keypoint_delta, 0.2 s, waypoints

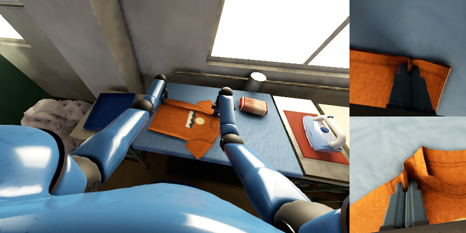R 305 717 516, 0 100 1, -28 1 -96, 5. L -93 717 640, 1 100 0, 29 0 96, 4. Base. Head 10 55. Camera 1552, 0 82 57, 100 0 0

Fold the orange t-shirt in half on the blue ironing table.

R500502501499501494501501503 L500502500502501505499501496 B500500500
